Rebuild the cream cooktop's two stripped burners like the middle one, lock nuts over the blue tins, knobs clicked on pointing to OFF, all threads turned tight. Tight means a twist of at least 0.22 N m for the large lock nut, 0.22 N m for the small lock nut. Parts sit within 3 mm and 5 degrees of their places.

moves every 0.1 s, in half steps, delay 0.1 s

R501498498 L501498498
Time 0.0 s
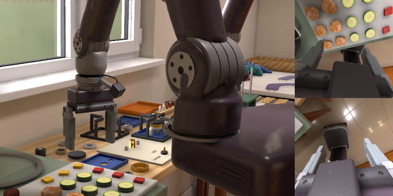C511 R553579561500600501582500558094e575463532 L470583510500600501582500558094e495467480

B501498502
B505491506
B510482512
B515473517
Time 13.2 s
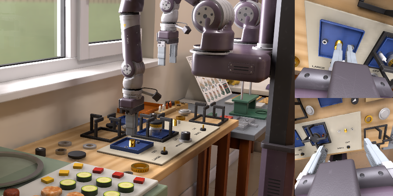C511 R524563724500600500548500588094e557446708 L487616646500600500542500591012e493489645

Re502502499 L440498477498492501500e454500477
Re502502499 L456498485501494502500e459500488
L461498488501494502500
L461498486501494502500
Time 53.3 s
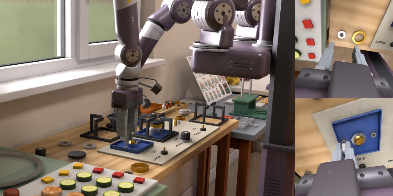C511 R486617634500600500555500584010e527508655 L488596580500600500549500587046e492469581

R502512501
R502514501
R502518501
R500508500
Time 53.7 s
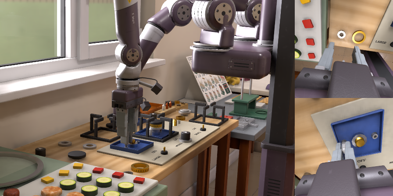C511 R486620634500600500555500584010e527510655 L488596580500600500549500587046e492469581

hold
hold
R502500501500500500511
hold
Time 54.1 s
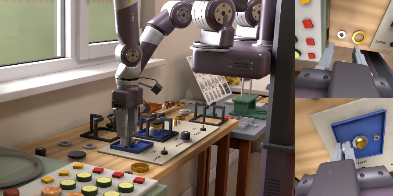C511 R485621634500600500555500584010e527511655 L488596580500600500549500587046e492469581

hold
hold
R502484501
R502464501
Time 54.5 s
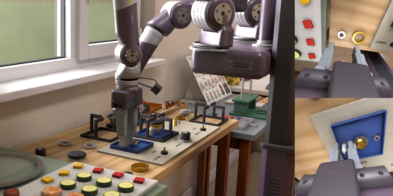C511 R485621634500600500555500584021e527512655 L488596580500600500549500587046e492469581

R505450509
R508448523
R515456548502502499500
R523466575
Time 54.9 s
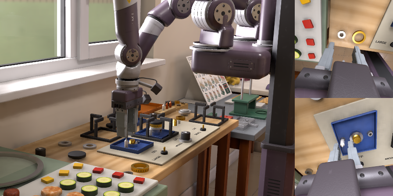C511 R486612636500600499555501584021e527502656 L488596580500600500549500587046e492469581

R528472592500502500500
R529474598
R529476598502502499500
R529478598502502499500
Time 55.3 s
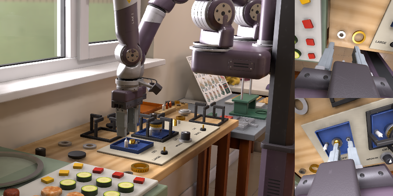C511 R491606654499600499556501583021e527490666 L488596580500600500549500587046e492469581

R530480600502502499500
R530484602502502499500
R530488602502502499500
R530492600
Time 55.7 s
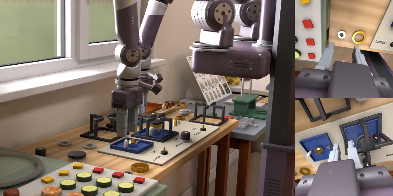C511 R497602675499600500557501582021e528482679 L488596580500600500549500587046e492469581

R530498600500502500500
R530504602500504500500
R530508602
R530510600502502499500
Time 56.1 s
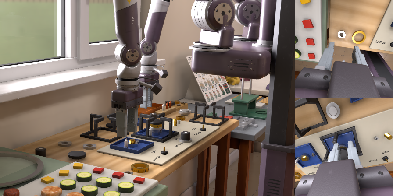C511 R504602697499600499559501581021e529480695 L488596580500600500549500587046e492469581

R530512600
R530512600502502499500
R530512602
R530512602502502499500
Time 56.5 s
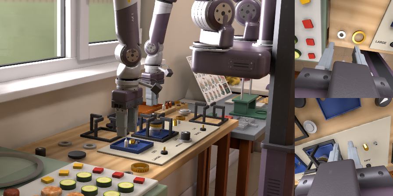C511 R510604718500600499560501580021e532481710 L488596580500600500549500587046e492469581

R528512602502504499500
R528512600
R530512600
R530512602500502500500
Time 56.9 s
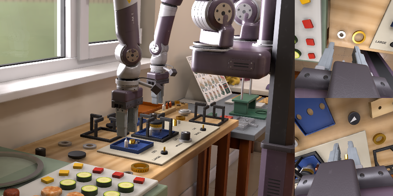C511 R516607739500600499561500579021e537485726 L488596580500600500549500587046e492469581

R528510602
R528510600502502501500
R530512600
R528512600502502499500
